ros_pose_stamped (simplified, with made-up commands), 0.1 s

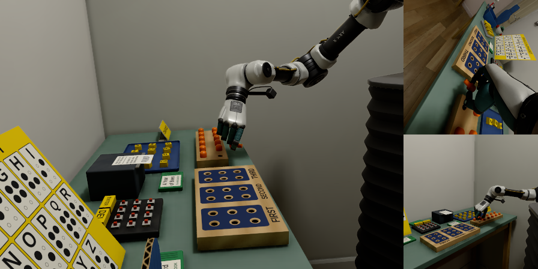R 419 -362 61, 21 -15 -97, 57 82 0, 8, tips 17 30 107, 18 62 108, 6 44 65, -10 41 59, -21 40 53. Base. Camera 947 373 365, -49 -83 -27, -85 52 -6
pose: {position: {x: 0.4193, y: -0.3618, z: 0.0614}, orientation: {x: 0.295, y: 0.947, z: -0.040, w: 0.122}}
gripper: {position: 0.0082}
thumb: {thumb_x: 0.0174, thumb_y: 0.0300, thumb_z: 0.1067}
index: {index_x: 0.0181, index_y: 0.0621, index_z: 0.1080}
middle: {middle_x: 0.0062, middle_y: 0.0443, middle_z: 0.0650}
ring: {ring_x: -0.0098, ring_y: 0.0406, ring_z: 0.0585}
little: {little_x: -0.0215, little_y: 0.0404, little_z: 0.0528}
base: {forward: 0.0000, left: 0.0000, turn_left: 0.000}

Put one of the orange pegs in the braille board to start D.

pose: {position: {x: 0.4613, y: -0.3384, z: 0.0748}, orientation: {x: 0.287, y: 0.943, z: -0.049, w: 0.161}}
gripper: {position: 0.0038}
thumb: {thumb_x: 0.0178, thumb_y: 0.0313, thumb_z: 0.1051}
index: {index_x: 0.0188, index_y: 0.0576, index_z: 0.1063}
middle: {middle_x: 0.0062, middle_y: 0.0439, middle_z: 0.0653}
ring: {ring_x: -0.0098, ring_y: 0.0415, ring_z: 0.0576}
little: {little_x: -0.0214, little_y: 0.0414, little_z: 0.0518}
